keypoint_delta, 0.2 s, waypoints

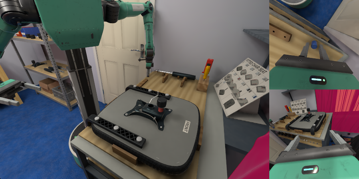R -486 294 456, 96 26 -7, -8 1 -100, 110. L 133 480 1124, 0 100 0, 17 0 98, 36. Base. Camera 523, -1 51 86, 100 1 0

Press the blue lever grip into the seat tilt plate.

R500500500499500500499501500 L499505500501499500501499500 B500500500
